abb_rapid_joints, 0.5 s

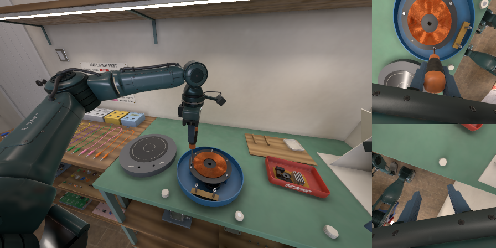R joints 94 72 -79 120 -81 103 10, 367 -310 174, -1 -1 -100, 64 -77 0, 54. L joints 109 35 -93 97 106 -96 -18, 458 139 216, 0 1 -100, -98 -18 0, 29. Torso joints 328. Base. Camera 114 32 480, 80 30 -51, 35 -94 0
T_ROB_R: MoveAbsJ [94.5,72.0,-79.2,120.3,-80.9,102.9,9.9], vmax, fine, tool0;
T_ROB_R: g_MoveTo 53.9;
T_ROB_L: MoveAbsJ [108.9,35.2,-93.2,96.6,106.3,-96.2,-17.8], vmax, fine, tool0;
T_ROB_L: g_MoveTo 28.8;
Set_torso [328.2];
Set_base [0.0,0.0,0.0];

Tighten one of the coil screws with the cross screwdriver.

T_ROB_R: MoveAbsJ [94.3,72.1,-79.3,120.4,-81.0,102.7,9.9], vmax, fine, tool0;
T_ROB_L: MoveAbsJ [112.9,35.0,-98.6,97.3,109.1,-92.8,49.5], vmax, fine, tool0;
T_ROB_L: g_MoveTo 0.0;
Set_torso [329.4];
Set_base [0.1,0.0,0.0];
